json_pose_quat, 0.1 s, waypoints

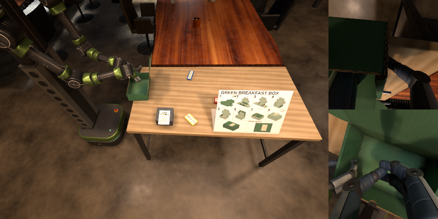R 599 6 917, 25 27 -93, 49 -86 -12, 0, tips 0 -1 143, 12 2 144, -12 -2 143. L 552 120 835, 45 -1 -89, -3 100 -2, 4, tips 0 9 143, 12 -12 144, -12 -12 146. Base. Camera 938 -889 1817, -11 56 -82, 99 8 -7
{"right": {"position": [0.599, 0.006, 0.917], "rotation": [0.101, -0.953, -0.241, -0.155], "gripper": 0.000, "thumb": [0.000, -0.001, 0.143], "index": [0.012, 0.002, 0.144], "middle": [-0.012, -0.002, 0.143]}, "left": {"position": [0.552, 0.120, 0.835], "rotation": [0.230, -0.016, 0.973, -0.007], "gripper": 0.004, "thumb": [0.000, 0.009, 0.143], "index": [0.012, -0.012, 0.144], "middle": [-0.012, -0.012, 0.146]}, "base": [0.000, 0.000, 0.000]}

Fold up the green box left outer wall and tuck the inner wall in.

{"right": {"position": [0.615, 0.047, 0.947], "rotation": [0.072, -0.936, -0.317, -0.136], "gripper": 0.001, "thumb": [0.000, 0.009, 0.137], "index": [0.012, -0.005, 0.141], "middle": [-0.012, -0.007, 0.141]}, "left": {"position": [0.552, 0.120, 0.833], "rotation": [0.232, -0.018, 0.973, -0.013], "gripper": 0.000, "thumb": [0.000, -0.002, 0.138], "index": [0.012, -0.005, 0.142], "middle": [-0.012, -0.001, 0.142]}, "base": [0.000, 0.000, -0.001]}
